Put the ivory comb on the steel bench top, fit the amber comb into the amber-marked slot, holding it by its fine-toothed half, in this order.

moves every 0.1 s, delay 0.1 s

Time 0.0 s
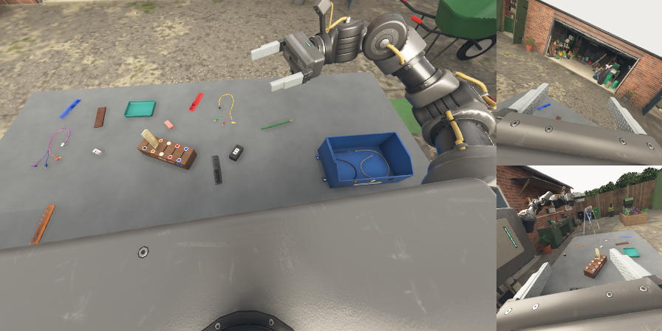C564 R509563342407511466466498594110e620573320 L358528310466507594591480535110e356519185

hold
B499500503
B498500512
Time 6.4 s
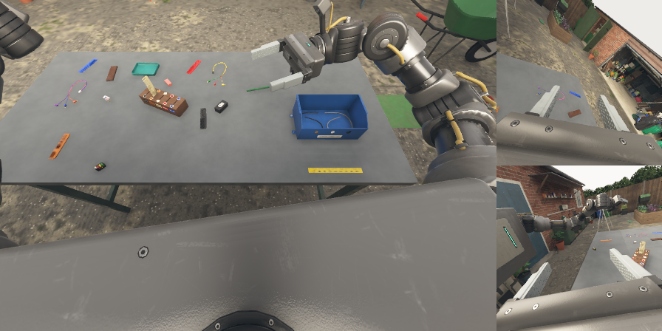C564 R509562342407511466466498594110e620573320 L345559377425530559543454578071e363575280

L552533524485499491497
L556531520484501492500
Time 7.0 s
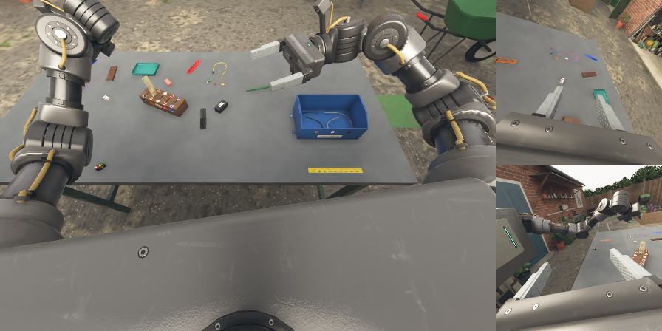C564 R509563342407511466466498594110e620573320 L379580391433560543537476590060e394583304

L562521503484504495500
L554526504485504495500
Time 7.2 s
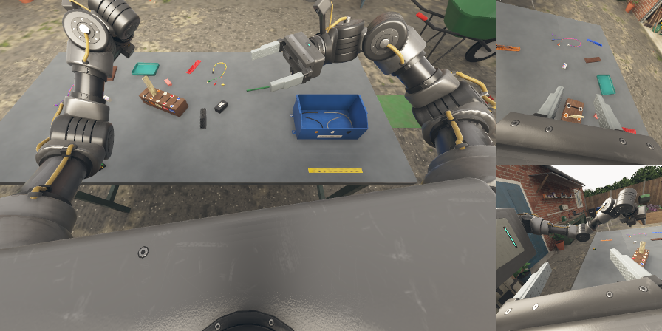C564 R509563342407511466466498594110e620573320 L392585392437568537539486591057e404583309

L542532505487504495500
L519533505492502497500
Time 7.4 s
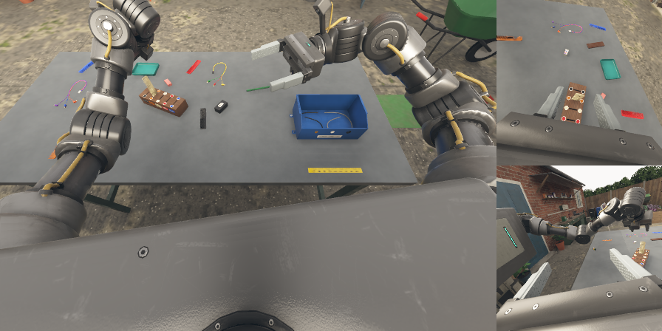C564 R509562342407511466466498594110e619573320 L404590393441574531541495591057e413583312

L498527505498501499497
L492516503
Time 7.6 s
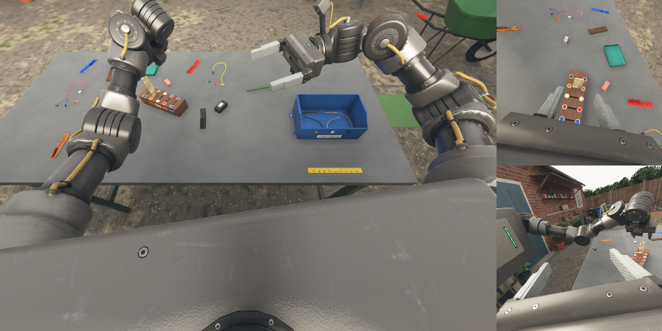C564 R509563342406510466466498594110e619573320 L410597394443578527542500591057e417583313

hold
L500500500500500500500
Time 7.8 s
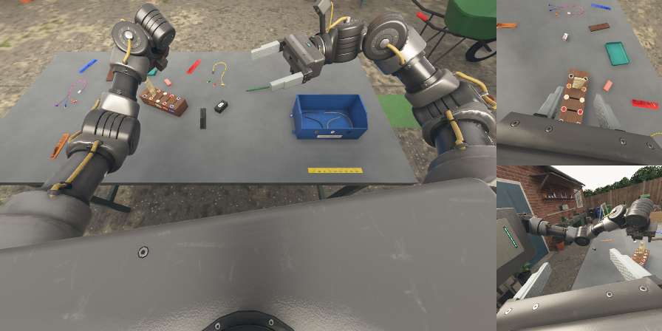C564 R509563342407511466466498594110e620573320 L408601395443578527543500590054e417584312

L501499500
hold
